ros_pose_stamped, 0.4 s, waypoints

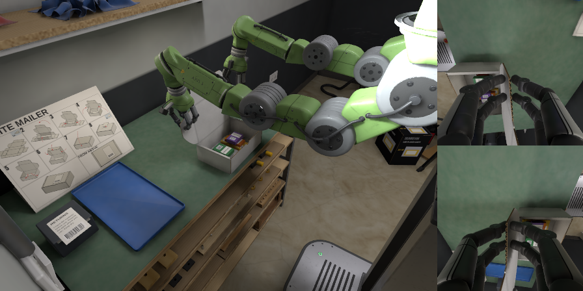R 697 -145 195, 11 21 -97, -99 0 -11, 0, tips 18 -7 143, 18 6 142, -18 6 142, -18 -7 143. L 700 150 194, 11 -21 -97, 99 0 12, 8, tips 18 8 147, 18 -16 146, -18 -12 146, -18 11 147. Base. Camera 115 728 727, 47 -62 -62, -81 -58 -4
right_pose: {position: {x: 0.6969, y: -0.1450, z: 0.1949}, orientation: {x: -0.706, y: 0.699, z: 0.034, w: 0.113}}
right_gripper: {position: 0.0000}
right_thumb: {thumb_x: 0.0184, thumb_y: -0.0073, thumb_z: 0.1431}
right_index: {index_x: 0.0184, index_y: 0.0061, index_z: 0.1424}
right_middle: {middle_x: -0.0184, middle_y: 0.0058, middle_z: 0.1418}
right_ring: {ring_x: -0.0184, ring_y: -0.0075, ring_z: 0.1428}
left_pose: {position: {x: 0.6997, y: 0.1495, z: 0.1939}, orientation: {x: 0.707, y: 0.697, z: -0.034, w: 0.116}}
left_gripper: {position: 0.0081}
left_thumb: {thumb_x: 0.0183, thumb_y: 0.0084, thumb_z: 0.1466}
left_index: {index_x: 0.0184, index_y: -0.0157, index_z: 0.1464}
left_middle: {middle_x: -0.0184, middle_y: -0.0124, middle_z: 0.1464}
left_ring: {ring_x: -0.0184, ring_y: 0.0110, ring_z: 0.1467}
base: {forward: 0.0000, left: 0.0000, turn_left: 0.000}

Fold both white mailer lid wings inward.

right_pose: {position: {x: 0.6970, y: -0.1446, z: 0.1953}, orientation: {x: -0.706, y: 0.698, z: 0.033, w: 0.114}}
right_thumb: {thumb_x: 0.0184, thumb_y: 0.0083, thumb_z: 0.1343}
right_index: {index_x: 0.0184, index_y: -0.0176, index_z: 0.1281}
right_middle: {middle_x: -0.0184, middle_y: -0.0157, middle_z: 0.1293}
right_ring: {ring_x: -0.0184, ring_y: 0.0174, ring_z: 0.1281}
left_pose: {position: {x: 0.6997, y: 0.1497, z: 0.1940}, orientation: {x: 0.706, y: 0.698, z: -0.037, w: 0.114}}
left_gripper: {position: 0.0000}
left_thumb: {thumb_x: 0.0183, thumb_y: -0.0023, thumb_z: 0.1426}
left_index: {index_x: 0.0184, index_y: -0.0031, index_z: 0.1416}
left_middle: {middle_x: -0.0184, middle_y: 0.0019, middle_z: 0.1409}
left_ring: {ring_x: -0.0184, ring_y: -0.0044, ring_z: 0.1409}
base: {forward: 0.0003, left: 0.0003, turn_left: 0.000}
